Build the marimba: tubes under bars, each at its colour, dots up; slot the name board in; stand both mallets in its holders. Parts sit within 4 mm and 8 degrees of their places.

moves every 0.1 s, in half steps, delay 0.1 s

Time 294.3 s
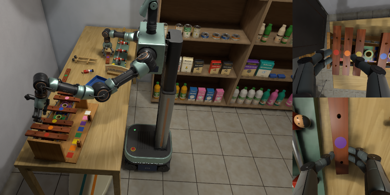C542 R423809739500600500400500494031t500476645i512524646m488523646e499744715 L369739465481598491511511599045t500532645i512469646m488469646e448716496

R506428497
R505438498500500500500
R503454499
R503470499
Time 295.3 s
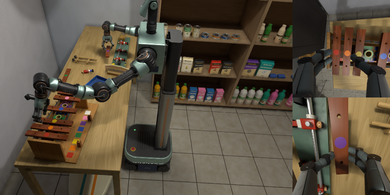C542 R423791738500600500400500493031t500476645i512523646m488523646e502736722 L369739465481598491511511599045t500532645i512469646m488469646e448716496

B498499508
B494497520
B490495535
B486493549
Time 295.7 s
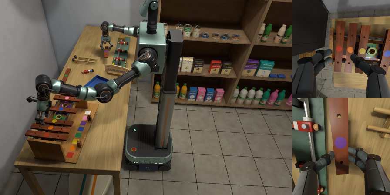C542 R419791735500600500401500489030t500476645i512523646m488523646e500736722 L376739459481598490507511599045t500532645i512469646m488469646e452716494

B483491558
B481490567
B480490572
B480489573
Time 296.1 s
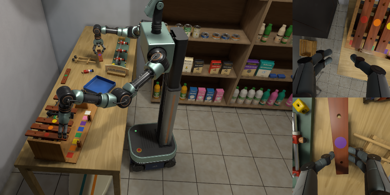C542 R404790716500600500404500471030t500476645i512523646m488523646e486736718 L412739437483598487489511599045t500532645i512469646m488469646e478716485

B480489572
B482490565
B484492556
B488494545
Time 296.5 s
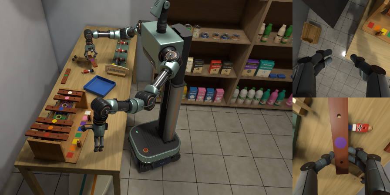C542 R390790691500600500412500452030t500476645i512523646m488523646e469736710 L456739420486598484468511594045t500532645i512469646m488469646e511716481

B491496533
B495497519
B498498509
B500498512
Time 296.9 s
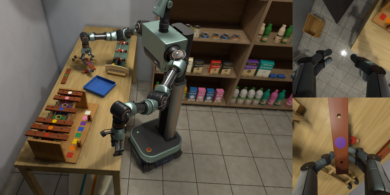C542 R386790680500600500417500444030t500476645i512523646m488523646e462736705 L475739416487598483460511591045t500532645i512469646m488469646e527716482

B499495525
B497491540
B496488553
B496487561
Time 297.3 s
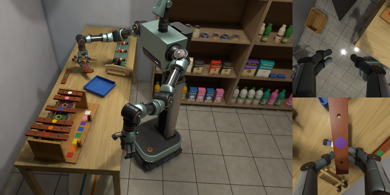C542 R379791667500600500422500437030t500476645i512523646m488523646e455736701 L492739412489598481452511587045t500532645i512469646m488469646e536716483

B496485569
B496485571
B496484573
B496485570
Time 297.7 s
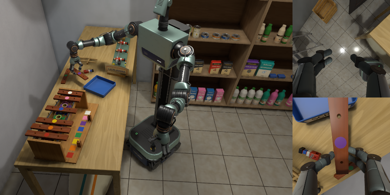C542 R369791637500600500437500422030t500476645i512523646m488523646e437736686 L533739412493598480435511575045t500532645i512469646m488469646e561716489

B496487564
B497489556
B497491544
B498493529
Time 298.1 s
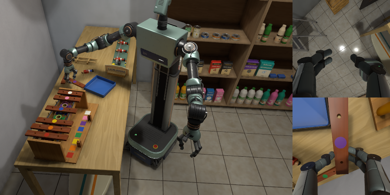C542 R366791612500600500451500413030t500476645i512523646m488523646e423736669 L565739417497598479424511564045t500532645i512469646m488469646e583716499

B499497514
hold
hold
hold
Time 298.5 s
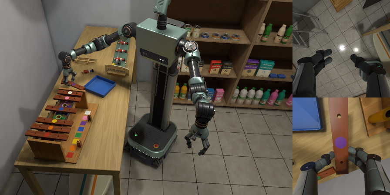C542 R366791604500600500456500410030t500476645i512523646m488523646e419736663 L575739420498598479420511559045t500532645i512469646m488469646e588716503

hold
hold
R502494501500502500500
R500480496499508497500
